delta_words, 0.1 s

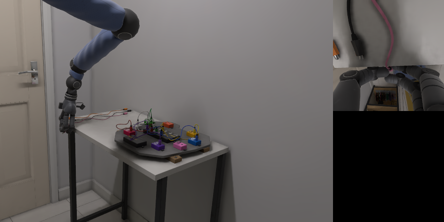R -507 546 1461, -22 98 -4, 55 9 -83, 0, tips 0 -10 157, 15 14 160, -15 1 156. Base. Camera 1335, 2 27 96, 100 -6 0

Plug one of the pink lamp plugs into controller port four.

R right 0t500511493i500483491m500496498 B500500500
